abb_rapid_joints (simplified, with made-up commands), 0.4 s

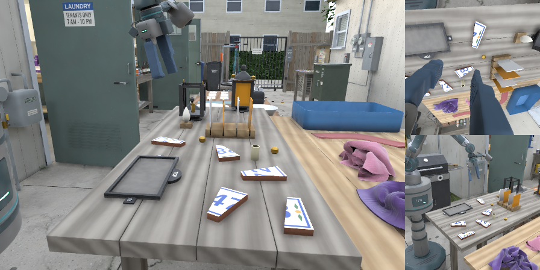R joints -48 25 107 -13 32 82, 443 418 265, 28 14 -95, 37 90 24, 59. Torso joints 292. Base. Camera 586 -411 310, -5 96 -29, 100 5 0
MoveAbsJ [-48.2,24.6,106.8,-12.6,32.2,81.6], v10, fine, tool0;
g_MoveTo 59.0;
Set_torso [291.5];
Set_base [0.0,0.0,0.0];

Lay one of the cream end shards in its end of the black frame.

MoveAbsJ [-55.8,34.2,89.8,-19.3,46.0,95.8], v300, fine, tool0;
